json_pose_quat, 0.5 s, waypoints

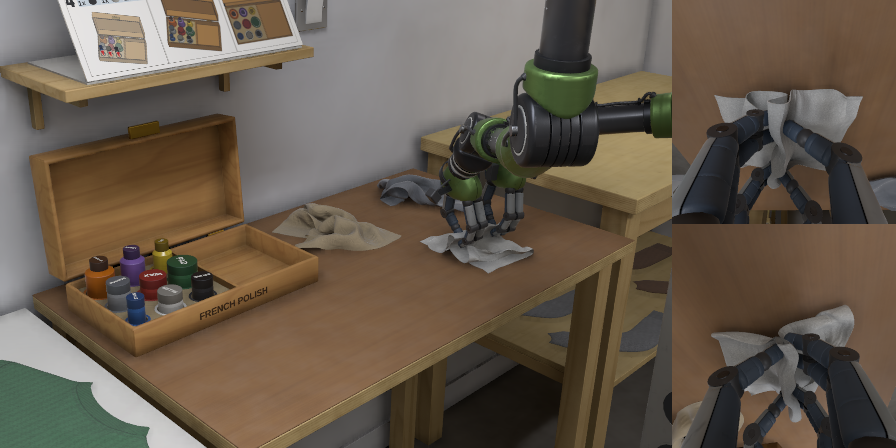R 415 -88 859, 0 13 -99, -99 11 1, 0, tips 0 -7 143, 12 9 145, -12 9 145. L 425 -3 859, -3 -12 -99, 99 -11 -2, 0, tips 0 7 141, 12 -10 145, -12 -11 145. Base. Camera -589 1169 1527, 71 -59 -39, -64 -77 1
{"right": {"position": [0.415, -0.088, 0.859], "rotation": [0.043, -0.667, 0.742, 0.047], "gripper": 0.000, "thumb": [0.000, -0.007, 0.143], "index": [0.012, 0.009, 0.145], "middle": [-0.012, 0.009, 0.145]}, "left": {"position": [0.425, -0.003, 0.859], "rotation": [0.034, 0.743, 0.667, -0.050], "gripper": 0.000, "thumb": [0.000, 0.007, 0.141], "index": [0.012, -0.010, 0.145], "middle": [-0.012, -0.011, 0.145]}, "base": [0.000, 0.000, 0.000]}

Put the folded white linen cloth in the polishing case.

{"right": {"position": [0.438, -0.029, 0.963], "rotation": [0.068, -0.732, 0.678, 0.020], "thumb": [0.000, 0.000, 0.140], "index": [0.012, 0.002, 0.142], "middle": [-0.012, 0.002, 0.142]}, "left": {"position": [0.432, 0.055, 0.962], "rotation": [0.069, 0.682, 0.728, -0.016], "thumb": [0.000, -0.012, 0.130], "index": [0.012, 0.009, 0.136], "middle": [-0.012, 0.008, 0.136]}}
